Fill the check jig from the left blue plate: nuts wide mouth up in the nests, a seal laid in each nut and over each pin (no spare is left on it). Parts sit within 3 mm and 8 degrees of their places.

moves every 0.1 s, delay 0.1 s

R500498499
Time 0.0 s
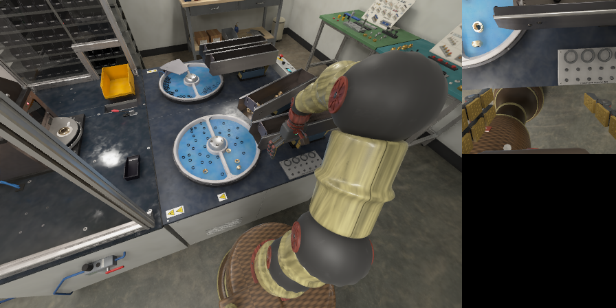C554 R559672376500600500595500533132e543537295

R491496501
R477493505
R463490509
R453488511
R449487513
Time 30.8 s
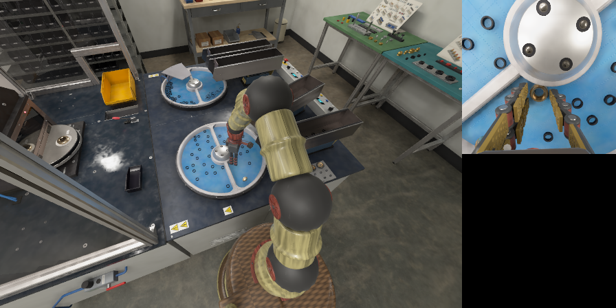C554 R502720397500600500529500596030e518567333

hold
R500499499500500500491
R500497499
R501486499
R502475497
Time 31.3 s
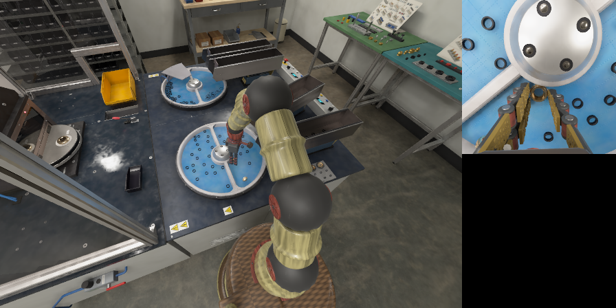C554 R502719396500600500529500596029e518567333

R504473492
R505479487
R504488491
R502495497
hold
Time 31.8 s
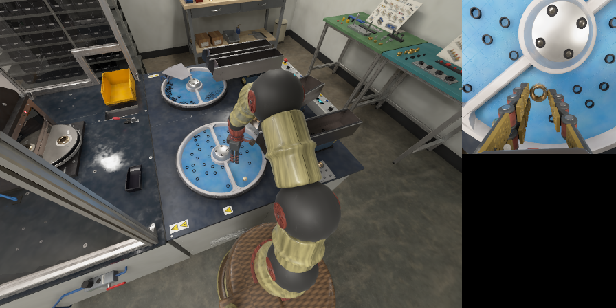C554 R503709393500600500529500596029e520560327

hold
R506498487500503500500
R512498473501506500500
R520497463501508500500
R526497457500510500500
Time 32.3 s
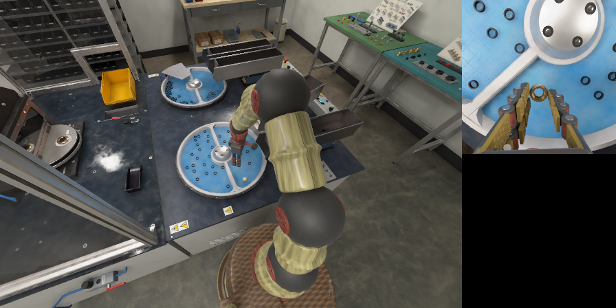C554 R507709385500600501535499594029e521558323

R529498456499511500500
R530500456499511500500
R532500459499511500500
R536499463499512499500
R543499473499512499500
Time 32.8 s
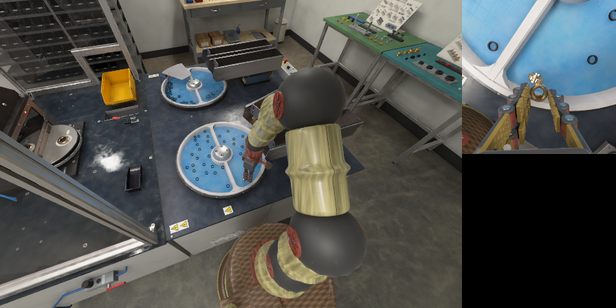C554 R523709363499600501554500584029e529550311

R548500484499513499500
R551501497499514499500
R551501508500514499500
R551501515500513499500
R550501519500511499500
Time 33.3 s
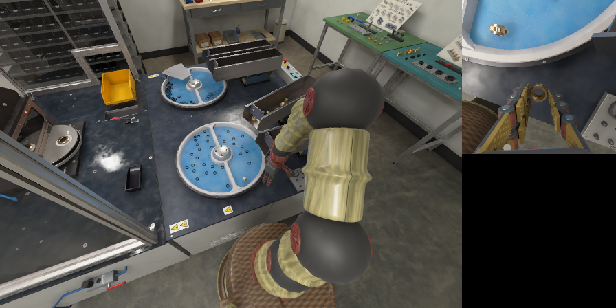C554 R548710360499600500573501568029e541549309

R549500521500511498500
R548501520500511498500
R548501520500511499500
R549500521501511499500
R549500521501511498500
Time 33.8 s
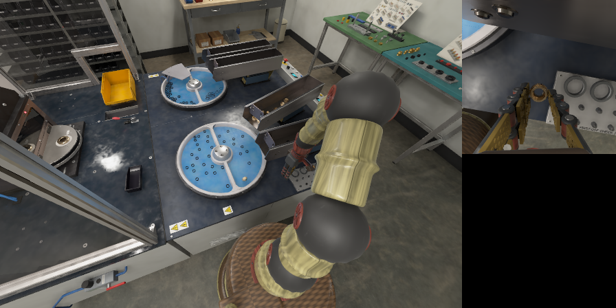C554 R575712370499600499586501551029e555554315

R548501520500511498500
R546501520500511499500
R542502518500510499500
R529509512501507499500
R515515506
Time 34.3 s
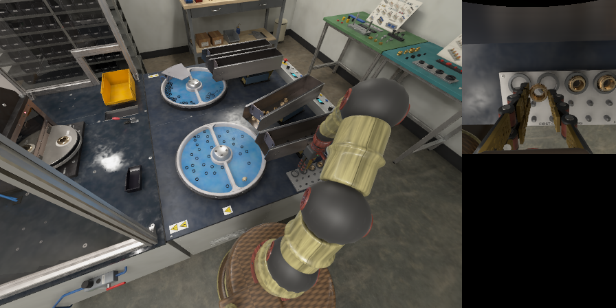C554 R599714380499600499594501533029e568562321

R504511501
hold
hold
R500498499
hold
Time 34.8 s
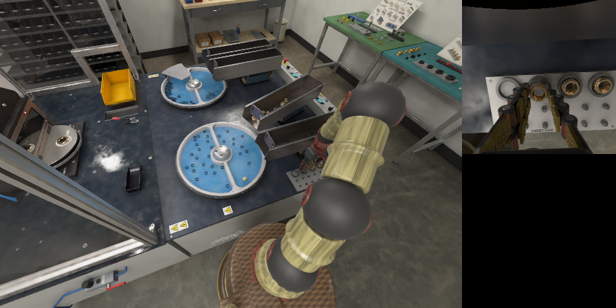C554 R601718381500600500595500532029e571565324

R500503500
R499507499
R499508498
R500506499500500500510
R500503499
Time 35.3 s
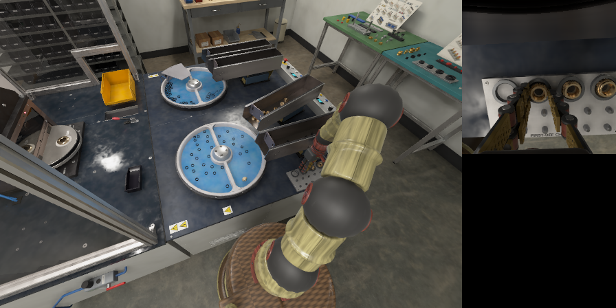C554 R601721381500600500595500532029e571568325

hold
hold
hold
hold
hold
